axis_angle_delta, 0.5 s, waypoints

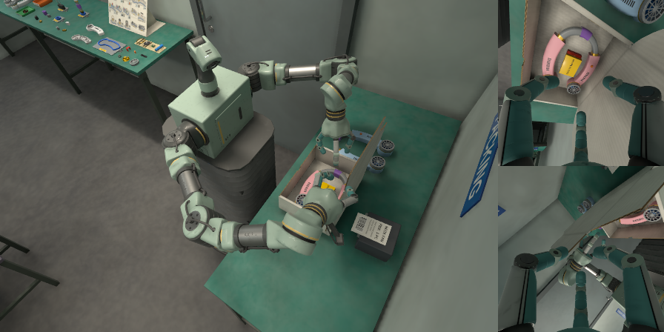R 585 -136 355, -1 87 -49, -93 -18 -31, 45, tips 0 -31 146, 26 15 146, -27 15 146. L 498 83 203, 23 -20 -95, 55 83 -4, 75, tips 0 46 146, 40 -23 146, -40 -22 146. Base. Camera 688 -555 1038, -41 42 -81, 81 58 -10

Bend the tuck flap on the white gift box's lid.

right position: 0.5 0.3 0.4; rotation: 0.99 -0.11 0.03 1.4; gripper: 4.6; thumb: 0.0 0.0 0.0; index: 0.0 0.0 0.0; middle: 0.0 0.0 0.0
left position: 1.1 6.9 8.0; rotation: -0.26 -0.46 -0.85 35.8; gripper: 7.5; thumb: 0.0 0.0 0.0; index: 0.0 0.0 0.0; middle: 0.0 0.0 0.0
base: 0.0 0.0 0.0
